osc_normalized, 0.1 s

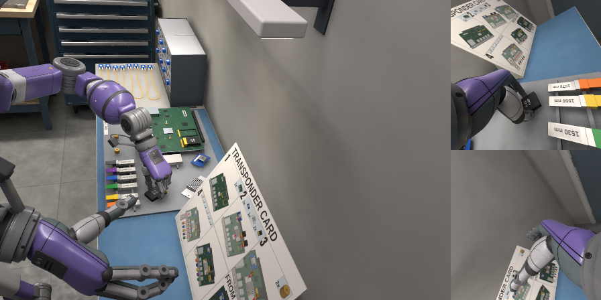R 421 -356 413, 86 43 -27, 35 -89 -30, 96, tips 15 -12 123, 21 106 124, 4 106 125, -13 107 122. L 485 117 24, -1 0 -100, -53 85 1, 18, tips 15 -25 124, 15 -72 125, 7 -44 71, -10 -40 63. Base. Camera 397 -669 815, 28 74 -61, 96 -26 11

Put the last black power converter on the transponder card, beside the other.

[0.000, 0.000, 0.000, 0.000, 0.000, 0.000, -1.00, 0.000, 0.000, 0.000, 0.000, 0.000, 0.000, 0.000, 0.000, 0.000, 0.000, 0.000, 0.000, 0.001, 0.004, 0.070, 0.000, 0.001, 0.035, 0.94, 0.000, 0.000, 0.000, 0.000, 0.000, 0.000, 0.000, 0.000, 0.000, 0.000, 0.000, -0.009, 0.000, 0.000, 0.000]
